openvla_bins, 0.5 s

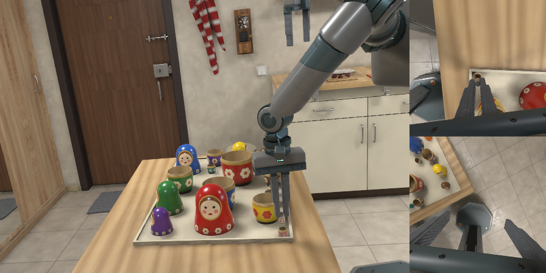R 374 -382 1632, 11 95 29, 64 -29 71, 128. L 202 196 1075, 11 95 29, -99 12 -2, 11. Base. Camera 1461, -11 -95 -29

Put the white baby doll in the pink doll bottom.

128 128 128 128 128 128 255 130 144 132 128 128 128 0 128 128 128
